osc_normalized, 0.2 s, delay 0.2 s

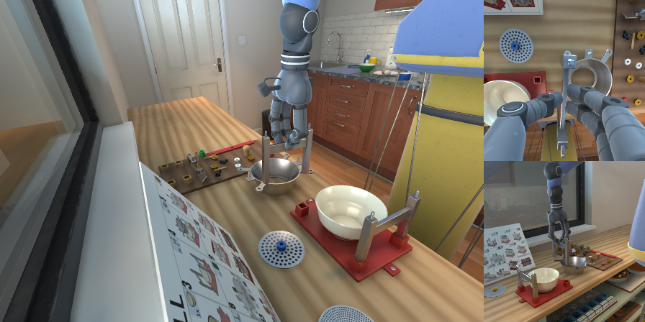R 652 -142 203, 0 -8 -100, -22 -97 8, 2, tips 0 -13 175, 15 11 177, -15 11 177. Base. Camera 1030 261 455, -44 -75 -49, -84 54 -6

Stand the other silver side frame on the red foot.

[-0.106, 0.089, -0.070, -0.001, 0.005, 0.012, 1.00, 0.000, 0.000, 0.000, 0.000, 0.000, 0.000, 0.000, 0.000, 0.000, 0.000, 0.000, 0.000]
